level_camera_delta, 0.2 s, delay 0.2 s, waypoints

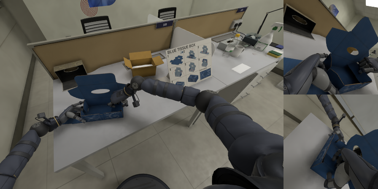R -140 557 404, -10 99 12, -98 -8 -16, 23, tips 16 20 106, 17 73 107, 6 43 74, -10 40 65, -21 39 59. L -334 571 381, 94 29 16, 16 2 -99, 88, tips 15 21 119, 23 -122 116, 6 -43 74, -9 -40 66, -20 -39 58. Base. Head -12 48. Camera 608, 0 74 67, 100 0 0

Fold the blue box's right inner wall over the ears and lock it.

R503504503503503481496t500503499i500498499m500500497r500500498l500500498 L501508499498500498497t500499500i500505502m500500499r500500500l498499501 B500500500 E499500
